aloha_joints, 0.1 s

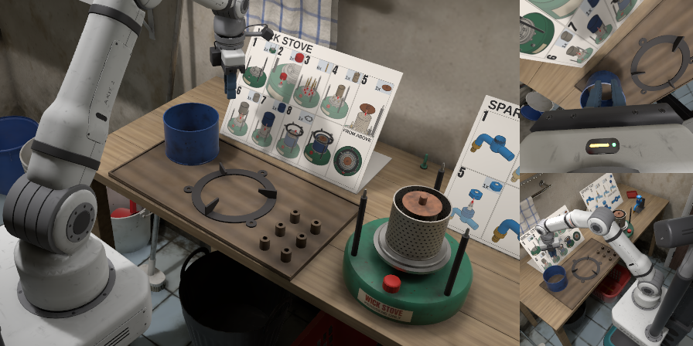R joints -15 36 84 0 59 50, 648 153 180, 1 0 -100, -58 -82 0, 17. Torso joints 487. Base. Camera -295 -703 884, 63 50 -60, 64 -76 4
[-0.257, 0.633, 1.467, -0.008, 1.035, 0.875, 0.15, 0.487, 0.000, 0.000, 0.000]

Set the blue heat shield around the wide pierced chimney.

[-0.349, 0.655, 1.445, -0.008, 1.036, 0.968, 0.18, 0.487, 0.000, 0.000, 0.000]
